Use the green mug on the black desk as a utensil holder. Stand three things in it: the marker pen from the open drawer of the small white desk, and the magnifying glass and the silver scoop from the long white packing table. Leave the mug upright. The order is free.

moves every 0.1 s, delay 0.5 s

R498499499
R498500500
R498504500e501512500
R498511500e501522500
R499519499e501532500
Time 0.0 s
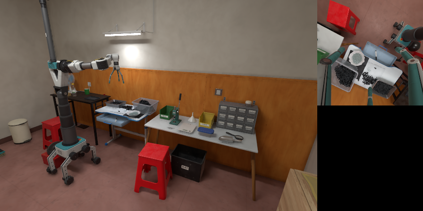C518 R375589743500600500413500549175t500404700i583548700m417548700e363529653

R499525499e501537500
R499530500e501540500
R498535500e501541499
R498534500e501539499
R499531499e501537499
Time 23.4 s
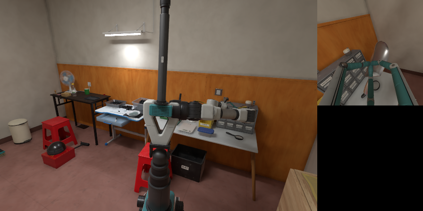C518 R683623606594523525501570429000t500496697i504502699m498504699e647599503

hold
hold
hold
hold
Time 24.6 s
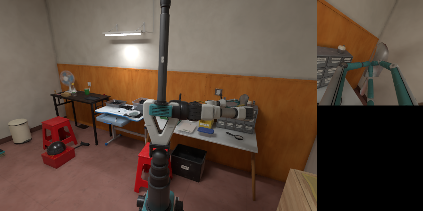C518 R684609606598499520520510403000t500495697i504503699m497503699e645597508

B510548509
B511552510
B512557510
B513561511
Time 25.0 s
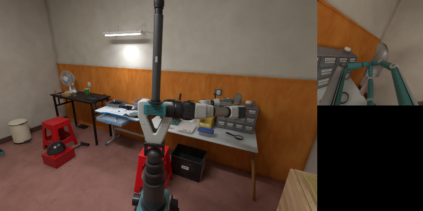C518 R671609613598499521521510403000t500495697i504503699m497503699e635597514

B514565512
B514568512
B514570512
B515572513
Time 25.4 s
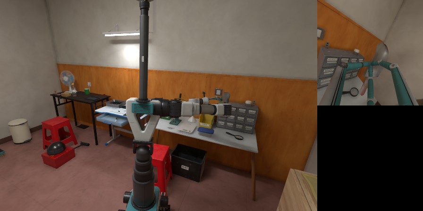C518 R650609624597499524524510403000t500495697i504503699m497503699e615597525

B515573514
B515574514
B515573513
B515573513
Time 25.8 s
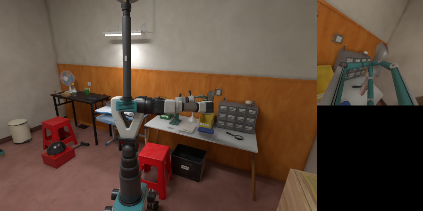C518 R615609640596499527527510404000t500495697i504503699m497503699e588597538

B515572513
B514570513
B514567512
B513565512
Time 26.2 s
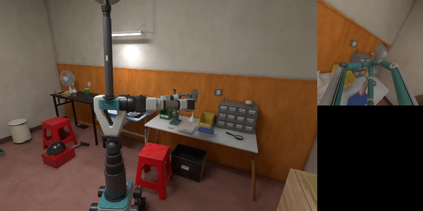C518 R579609656595499531531510405000t500495697i504503699m497503699e556597553

B513561511
B512557510
B511553510
B510548509
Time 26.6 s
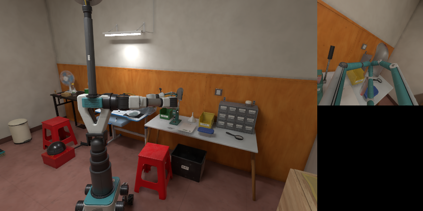C518 R543609670594499535535510407000t500495697i504503699m497503699e524597565

B509543508
B508537507
B507531506
B505525504
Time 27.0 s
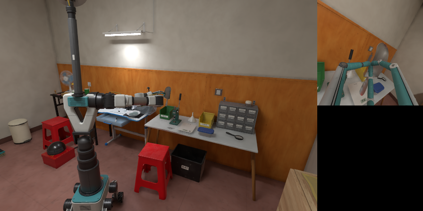C518 R513609680593499538538510408000t500495697i504503699m497503699e496597575

B504518503
B503512502
hold
B502501502
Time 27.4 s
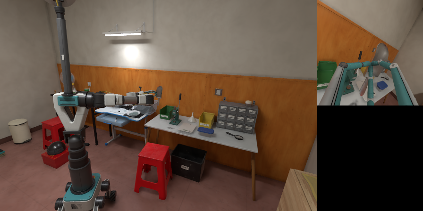C518 R492609687592499540540510409000t500495697i504503699m497503699e476597582

B507498507
B513497512
B520496517
B526495523
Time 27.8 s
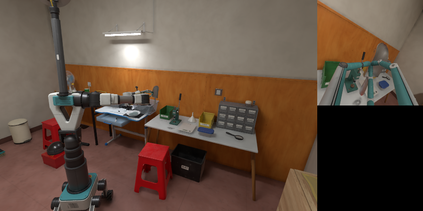C518 R484608689591499541540510409000t500495697i504503699m497503699e467597585

B532494528
B538492533
B543491538
B548490543
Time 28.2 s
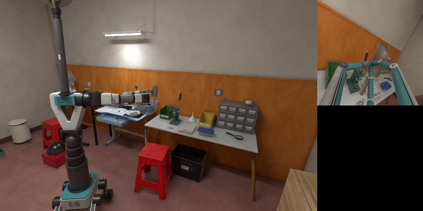C518 R481609697590499543543510410000t500495697i504503699m497503699e466597590

B553490547
B557489550
B561489553
B565489557
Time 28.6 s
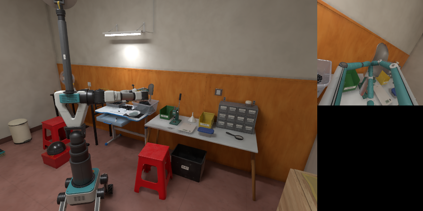C518 R467609723586499551550510414000t500495697i504503699m497503699e462597614

B568488560
B570488562
B572488563
B573488564
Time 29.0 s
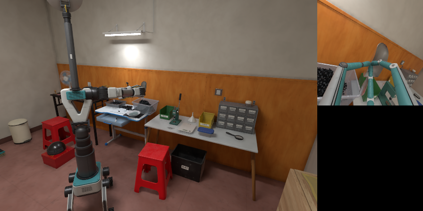C518 R440609764578499562562510422000t500495697i504503699m497503699e452597653

B574487565
B574487566
B574487566
B573488565
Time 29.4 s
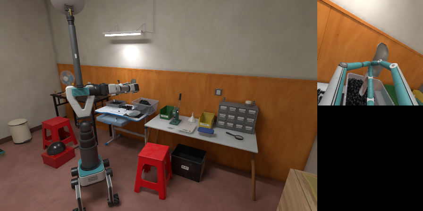C518 R399609809566499575575510434000t500495697i504503699m497503699e431597701

B572488564
B571488562
B568488560
B565488557
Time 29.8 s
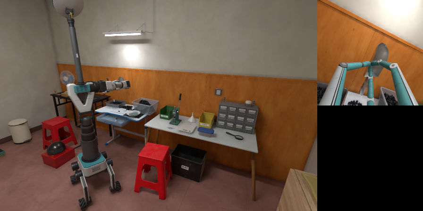C518 R346609848551499586586510450000t500495697i504503699m497503699e398597749

B561489554
B558489551
B553490548
B549491543
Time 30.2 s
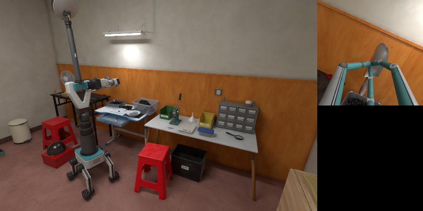C518 R296609874536499593593510465000t500495697i504503699m497503699e358597788

B544492539
B538492534
B532493529
B527494524
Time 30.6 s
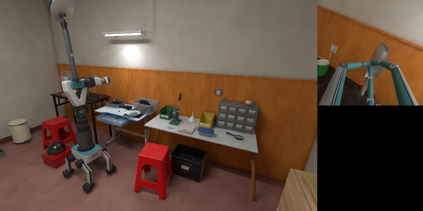C518 R237609891518499598598510482000t500495697i504503699m497503699e318597816

B521496519
B515497513
B508498507
hold
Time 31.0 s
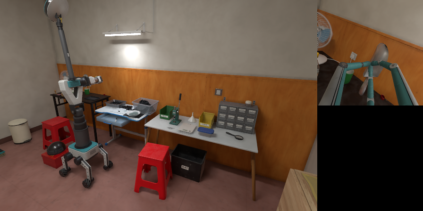C518 R199609897507499600599510493000t500495697i504503699m497503699e286597832

hold
R500500510500498500500
R498503523500495499500
R498506539500493499500
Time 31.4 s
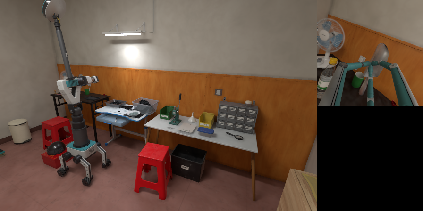C518 R182609898502499600599510498000t500495697i504503699m497503699e270597838

R498508549500490498500
R497510556499489498500
R496510559499488498500
R496511559499489498500
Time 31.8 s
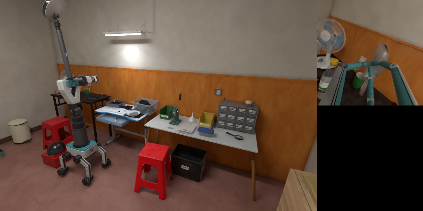C518 R182609899502499600599510498000t500495697i504503699m497503699e269597839

R496512558499490498500
R496514556500492499500
R495514552500494499500
R496513543
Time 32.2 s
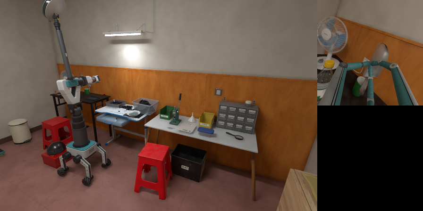C518 R180613917491500600599508509000t500495697i504503699m497503699e275596839

R497510532
R498505518
R500501507500499500500
hold
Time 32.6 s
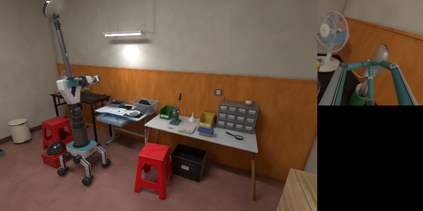C518 R178618937480501598598507519000t500495697i504503699m497503699e277596838

hold
hold
hold
hold
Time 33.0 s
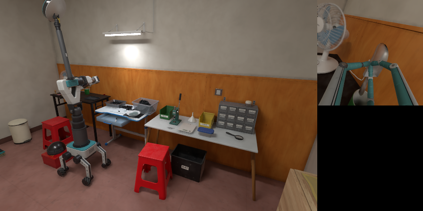C518 R176622948478501598597506521000t500495697i504503699m497503699e272599838

hold
R499497499
hold
hold
hold
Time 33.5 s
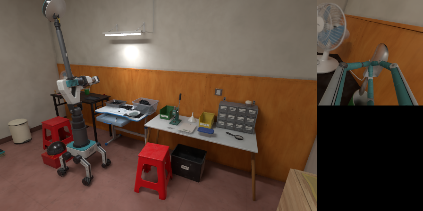C518 R176622948478501597597506522000t500495697i504503699m497503699e272599838

hold
R504502497501500498500
R506507497502500496500e499500500
R507514498501500493500
R505519499500500493500
R502523500498500492500
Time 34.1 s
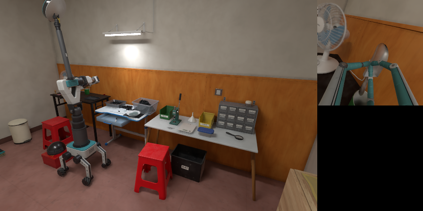C518 R176622948478501597597506522000t500495697i504503699m497503699e272599838

R500526500496500492500
R499526500495500492500
R499526500495500492500
R499526500495500493500
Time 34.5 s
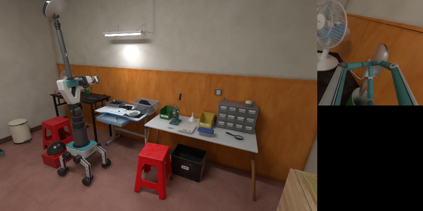C518 R177624948478501597597502522000t500495697i504503699m497503699e272598838

R499526500495500493500
R498524499496500493500
R499522500496500493500
R499514499t500530485
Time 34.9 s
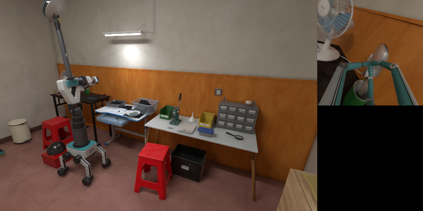C518 R177634949478507597597494522000t500495697i504503699m497503699e271600838

hold
hold
hold
hold
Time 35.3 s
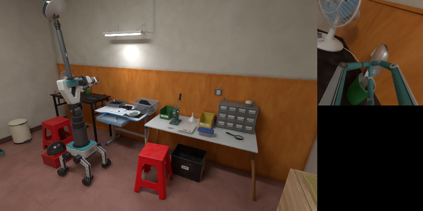C518 R177644949479515597596487523000t500495697i503503699m497503699e268602838

R501498499
hold
R501499500
hold
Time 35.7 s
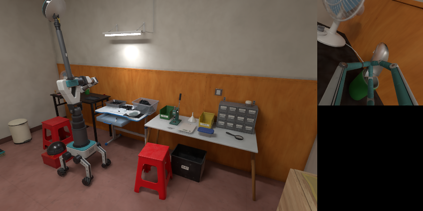C518 R176648949479518596596483523000t500496697i504503699m498503699e267603838

hold
hold
hold
Rt500515494i478487489m521487489
Rt500501500i500500501m500500501
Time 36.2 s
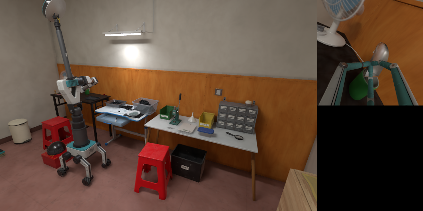C518 R176648950480518596596483523000t500496697i504503699m498503699e266603838

Rt500499500i501500500m499500500
Rt500499499i501501499m499500499
Rt500499499i501500499m499500499
Rt500499499i501501499m498501499
Rt500490501i508505500m490505500
Rt500483502i511506500m487506500
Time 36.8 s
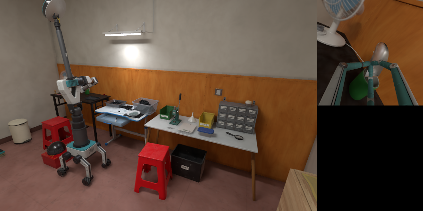C518 R176648950480518596596483523000t500494697i505503700m497504699e266603838

Rt500482503
R501498498t500493501
R502496493t500502500i502501500
R504494484t500506500
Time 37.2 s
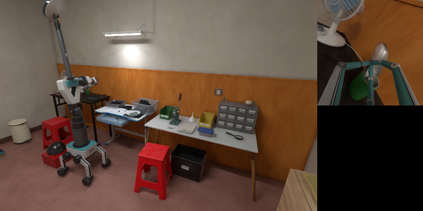C518 R176648950479518596596483523003t500492697i507504699m495505699e266603838

R506490476
R507488471500499500500
R508484468500495500500
R510479463500490500500
